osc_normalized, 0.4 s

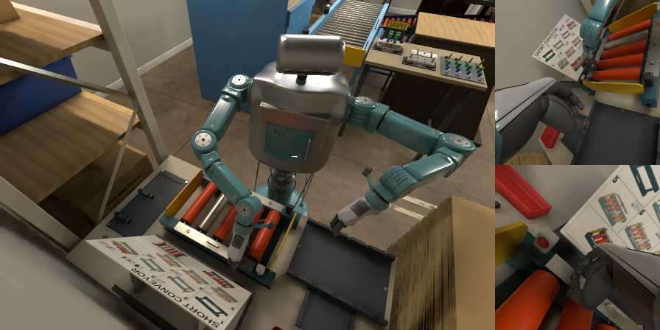R 623 -56 73, 2 0 -100, 99 -17 2, 2, tips 18 34 106, 19 58 107, 7 45 71. L 479 240 247, 0 -1 -100, -71 70 -1, 20, tips 15 -29 125, 21 -64 125, 4 -64 125. Base. Camera 897 58 941, -62 -20 -76, -31 95 1

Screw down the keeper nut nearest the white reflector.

[0.000, 0.000, 0.000, 0.000, 0.000, 0.000, 0.85, -0.028, -0.048, 0.014, 0.008, 0.062, 0.013, 0.000, 0.000, 0.000, 0.000, 0.000, 0.000, 0.000, 0.000, 0.000, 0.58, 0.000, 0.000, 0.000, 0.000, 0.000, 0.000, 0.000, 0.000, 0.000, 0.000, 0.000, 0.000]
